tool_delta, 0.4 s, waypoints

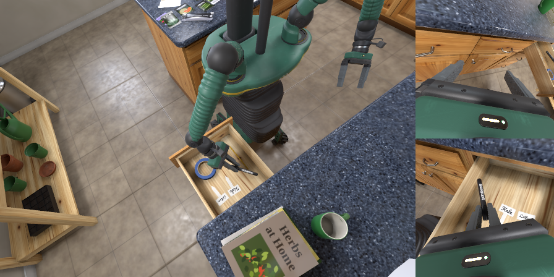R 13 875 271, 60 77 -23, -36 0 -93, 17. L 587 827 645, -15 67 -72, -94 -32 -10, 110. Base. Camera 1006, -12 89 43, 99 13 0

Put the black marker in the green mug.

R613466444496500452483 L500500500 B500500500
